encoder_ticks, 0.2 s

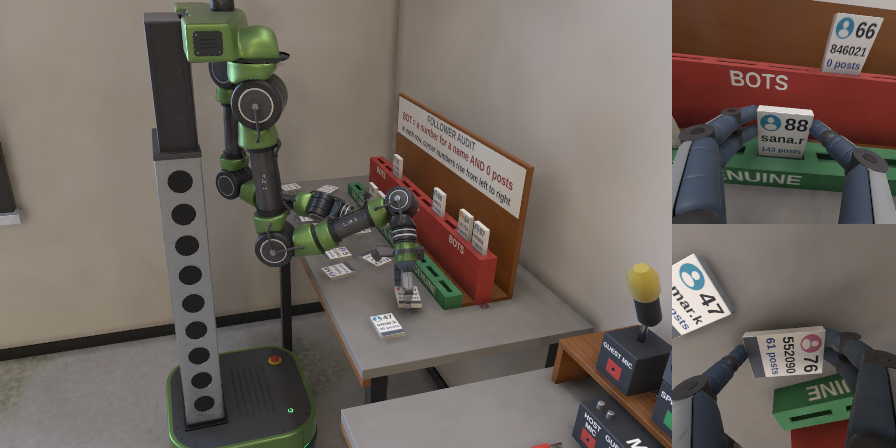R joints 20 -2 119 -42 -106 -110, 402 -410 33, 5 -2 -100, 26 97 0, 80, tips 0 -47 145, 12 49 147, -12 49 147. L joints -50 -10 105 -42 -15 137, 507 -90 92, 99 1 -15, 1 -100 0, 53, tips 0 36 145, 12 -35 147, -12 -35 147. Torso joints 566. Base. Camera -137 -1562 824, 26 86 -43, 96 -29 1
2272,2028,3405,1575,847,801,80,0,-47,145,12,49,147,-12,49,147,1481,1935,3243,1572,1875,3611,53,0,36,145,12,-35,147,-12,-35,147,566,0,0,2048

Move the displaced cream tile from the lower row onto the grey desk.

2273,2022,3392,1579,862,813,64,0,-39,145,12,41,147,-12,41,147,1481,1935,3242,1572,1875,3611,38,0,26,144,12,-28,146,-12,-28,146,566,0,0,2048
